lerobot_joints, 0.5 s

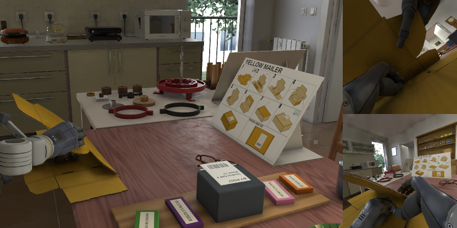R joints -19 -1 29 87 82 -63 -44, 460 -59 849, 9 83 -55, 87 20 45, 43, tips 16 19 124, 21 76 125, 5 78 125, -12 81 122, -27 76 109. L joints -20 3 -29 56 -117 -63 131, 494 20 762, 87 6 -49, -49 -3 -87, 0, tips 15 -49 122, 23 -54 127, 4 -50 125, -12 -51 121, -28 -53 109. Torso joints 581. Base. Camera 391 -1042 1219, 36 89 -30, 93 -37 1
{"right_j1.pos": -18.9, "right_j2.pos": -1.3, "right_j3.pos": 28.9, "right_j4.pos": 87.1, "right_j5.pos": 81.7, "right_j6.pos": -62.6, "right_j7.pos": -44.1, "right_grip.pos": 44, "right_thumb_x.pos": 16.2, "right_thumb_y.pos": 19.1, "right_thumb_z.pos": 123.9, "right_index_x.pos": 21.3, "right_index_y.pos": 75.6, "right_index_z.pos": 125.2, "right_middle_x.pos": 4.7, "right_middle_y.pos": 78.0, "right_middle_z.pos": 125.4, "right_ring_x.pos": -11.5, "right_ring_y.pos": 81.0, "right_ring_z.pos": 121.9, "right_little_x.pos": -26.7, "right_little_y.pos": 76.0, "right_little_z.pos": 108.8, "left_j1.pos": -20.1, "left_j2.pos": 2.9, "left_j3.pos": -29.0, "left_j4.pos": 56.4, "left_j5.pos": -117.3, "left_j6.pos": -63.1, "left_j7.pos": 130.8, "left_grip.pos": 0, "left_thumb_x.pos": 14.7, "left_thumb_y.pos": -48.9, "left_thumb_z.pos": 122.1, "left_index_x.pos": 22.6, "left_index_y.pos": -54.0, "left_index_z.pos": 126.5, "left_middle_x.pos": 3.8, "left_middle_y.pos": -50.2, "left_middle_z.pos": 125.3, "left_ring_x.pos": -12.4, "left_ring_y.pos": -51.0, "left_ring_z.pos": 121.5, "left_little_x.pos": -27.9, "left_little_y.pos": -53.2, "left_little_z.pos": 109.3, "t1.pos": 581.1, "forward.pos": 0.0, "left.pos": 0.0, "turn_left.pos": 0.0}

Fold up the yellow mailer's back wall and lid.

{"right_j1.pos": -18.9, "right_j2.pos": 10.2, "right_j3.pos": 27.6, "right_j4.pos": 93.3, "right_j5.pos": 53.5, "right_j6.pos": -67.0, "right_j7.pos": -4.3, "right_grip.pos": 61, "right_thumb_x.pos": 15.1, "right_thumb_y.pos": 9.0, "right_thumb_z.pos": 123.9, "right_index_x.pos": 21.3, "right_index_y.pos": 82.1, "right_index_z.pos": 125.1, "right_middle_x.pos": 3.8, "right_middle_y.pos": 86.0, "right_middle_z.pos": 124.9, "right_ring_x.pos": -12.4, "right_ring_y.pos": 87.2, "right_ring_z.pos": 121.9, "right_little_x.pos": -27.1, "right_little_y.pos": 83.8, "right_little_z.pos": 108.8, "left_j1.pos": -18.3, "left_j2.pos": -0.2, "left_j3.pos": -26.8, "left_j4.pos": 69.0, "left_j5.pos": -101.9, "left_j6.pos": -50.1, "left_j7.pos": 113.3, "left_grip.pos": 7, "left_thumb_x.pos": 13.9, "left_thumb_y.pos": -34.5, "left_thumb_z.pos": 123.5, "left_index_x.pos": 22.7, "left_index_y.pos": -59.2, "left_index_z.pos": 126.3, "left_middle_x.pos": 3.7, "left_middle_y.pos": -56.4, "left_middle_z.pos": 125.3, "left_ring_x.pos": -12.4, "left_ring_y.pos": -56.2, "left_ring_z.pos": 121.5, "left_little_x.pos": -27.9, "left_little_y.pos": -58.3, "left_little_z.pos": 109.3, "t1.pos": 580.9, "forward.pos": 0.2, "left.pos": 0.0, "turn_left.pos": 0.0}
